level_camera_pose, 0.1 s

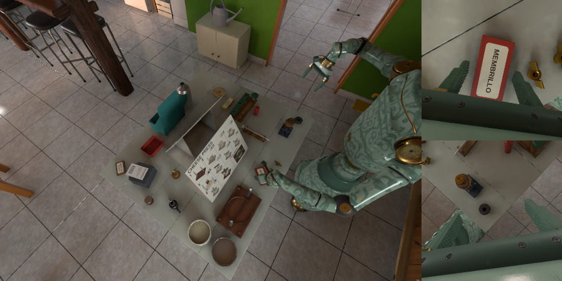R 551 856 870, -39 91 -15, -34 1 94, 110. L 267 1135 398, -10 91 40, 97 0 24, 76. Base. Camera 1156, -3 87 50, 100 4 0
R638714467461591485466501594110 L567784350490591540597500524076 B500500500

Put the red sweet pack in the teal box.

L567784350490591540597500524036
